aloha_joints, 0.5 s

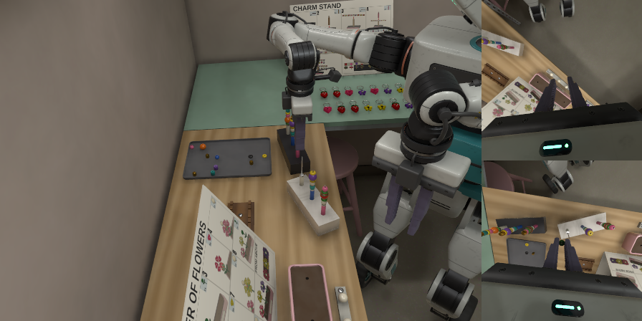R joints 111 80 -95 128 -77 101 99, 326 -335 185, -1 -1 -100, 77 64 -1, 15. L joints 112 4 -88 57 107 -105 55, 520 20 298, 0 0 -100, 0 100 0, 30. Torso joints 335. Base. Camera 1020 138 864, -53 -54 -66, -66 75 -9
[1.954, 0.076, -1.544, 0.992, 1.865, -1.825, 0.960, 0.24, 1.939, 1.397, -1.650, 2.234, -1.344, 1.762, 1.734, 0.11, 0.335, 0.000, 0.000, 0.000]

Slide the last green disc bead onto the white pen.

[1.955, 0.076, -1.543, 0.990, 1.866, -1.826, 0.958, 0.24, 2.006, 1.329, -1.720, 2.221, -1.318, 1.723, 1.784, 0.00, 0.334, 0.000, 0.000, 0.000]
